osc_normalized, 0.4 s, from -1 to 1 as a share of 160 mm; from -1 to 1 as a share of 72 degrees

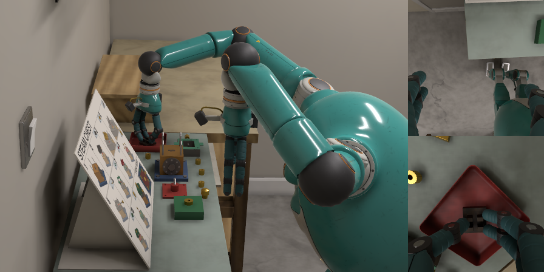R 565 -339 28, 3 -4 -100, 74 -67 5, 17, tips 0 -17 145, 12 17 147, -12 16 146. L 316 309 220, 0 -1 -100, 0 -100 1, 126, tips 0 75 145, 12 -74 147, -12 -74 147. Camera 350 1574 792, 2 -93 -36, -100 -4 4

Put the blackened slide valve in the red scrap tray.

[0.002, 0.001, -0.026, 0.000, 0.000, 0.000, 0.65, 0.000, -0.086, 0.021, 0.000, 0.093, 0.031, 0.000, 0.078, 0.023, 0.000, 0.000, 0.000, 0.000, 0.000, 0.000, -1.00, 0.000, 0.000, 0.000, 0.000, 0.000, 0.000, 0.000, 0.000, 0.000]
